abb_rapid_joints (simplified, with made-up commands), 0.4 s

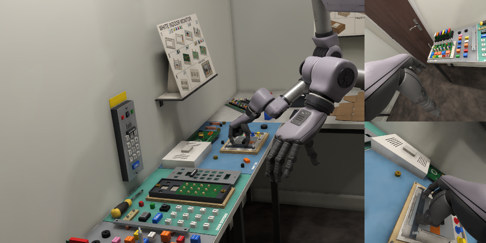R joints -17 2 80 -40 -45 79, 324 -362 32, 2 -1 -100, 61 -79 2, 26, tips 15 16 124, 22 69 126, 5 45 63, -12 43 56, -28 40 51. L joints 22 23 85 23 -71 -2, 593 425 283, 0 0 -100, -100 0 0, 96, tips 15 12 123, 26 -105 124, 5 -106 125, -16 -106 122, -40 -102 103. Torso joints 734. Base. Camera 1113 1197 706, -31 -90 -30, -93 36 -11
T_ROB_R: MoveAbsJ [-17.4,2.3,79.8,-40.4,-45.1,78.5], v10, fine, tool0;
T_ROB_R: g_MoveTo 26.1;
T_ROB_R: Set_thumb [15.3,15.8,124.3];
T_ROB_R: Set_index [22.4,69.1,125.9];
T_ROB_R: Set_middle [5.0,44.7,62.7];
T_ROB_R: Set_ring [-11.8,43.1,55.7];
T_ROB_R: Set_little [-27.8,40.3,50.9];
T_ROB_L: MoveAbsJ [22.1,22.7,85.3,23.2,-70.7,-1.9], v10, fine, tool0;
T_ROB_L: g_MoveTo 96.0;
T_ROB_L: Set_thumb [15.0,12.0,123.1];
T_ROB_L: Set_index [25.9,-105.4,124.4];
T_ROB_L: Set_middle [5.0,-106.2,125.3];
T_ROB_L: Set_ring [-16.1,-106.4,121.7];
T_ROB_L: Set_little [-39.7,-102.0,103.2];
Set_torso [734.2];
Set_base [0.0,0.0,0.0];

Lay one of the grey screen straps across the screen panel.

T_ROB_R: MoveAbsJ [-17.6,2.3,80.4,-40.2,-45.4,78.2], v10, fine, tool0;
T_ROB_R: g_MoveTo 28.6;
T_ROB_R: Set_thumb [15.2,14.3,124.3];
T_ROB_R: Set_index [22.5,71.3,125.9];
T_ROB_R: Set_middle [5.0,44.8,62.6];
T_ROB_R: Set_ring [-11.6,42.7,55.6];
T_ROB_R: Set_little [-27.6,40.4,50.9];
Set_base [0.1,-0.1,0.0];
